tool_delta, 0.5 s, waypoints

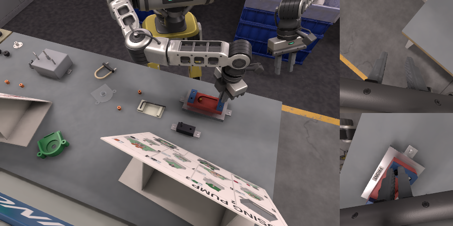R 180 606 413, 0 100 1, 43 1 -90, 8. L 408 572 513, 21 91 -37, -98 16 -15, 34. Base. Camera 673, -2 86 50, 100 2 0

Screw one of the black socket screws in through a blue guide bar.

R499499500500501637493 L500500500 B500500500
